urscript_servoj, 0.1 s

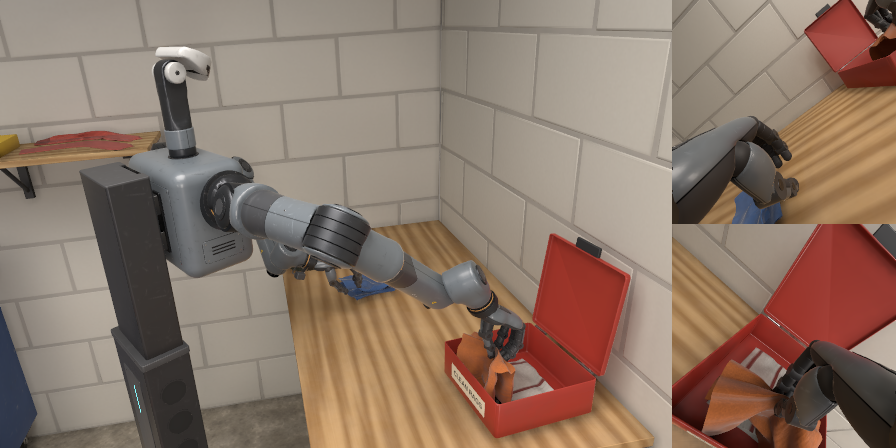R joints -18 97 -21 103 48 -28 65, 459 -575 127, -5 3 -100, 90 -43 -6, 2, tips 11 30 123, 23 47 124, 6 49 125, -13 49 121. L joints 65 35 -113 110 -21 -65 118, 454 -82 104, 37 -20 -91, -81 41 -42, 25, tips 17 -26 123, 25 -67 124, 6 -67 124, -14 -67 121. Torso joints 749. Base. Camera -415 -1124 844, 58 73 -37, 77 -64 -6
servoj([-0.3129, 1.6893, -0.3731, 1.7967, 0.8436, -0.4807, 1.1429]) # right
rq_move(250) # right
set_thumb([0.011, 0.030, 0.123]) # right
set_index([0.023, 0.047, 0.124]) # right
set_middle([0.006, 0.049, 0.125]) # right
set_ring([-0.013, 0.049, 0.121]) # right
servoj([1.1378, 0.6106, -1.9766, 1.9158, -0.3719, -1.1302, 2.0668]) # left
rq_move(190) # left
set_thumb([0.017, -0.026, 0.123]) # left
set_index([0.025, -0.067, 0.124]) # left
set_middle([0.006, -0.067, 0.124]) # left
set_ring([-0.014, -0.067, 0.121]) # left
set_torso([0.749])
set_base([0.000, 0.000, 0.0000])

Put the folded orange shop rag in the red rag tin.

servoj([-0.2004, 1.6366, -0.4336, 1.7477, 0.9100, -0.5250, 1.0396]) # right
rq_move(255) # right
set_thumb([0.022, 0.071, 0.103]) # right
set_index([0.022, 0.025, 0.112]) # right
set_middle([0.006, 0.036, 0.118]) # right
set_ring([-0.012, 0.042, 0.118]) # right
rq_move(189) # left
set_thumb([0.017, -0.026, 0.124]) # left
set_index([0.025, -0.068, 0.125]) # left
set_ring([-0.015, -0.067, 0.121]) # left
set_base([0.000, 0.000, 0.0001])
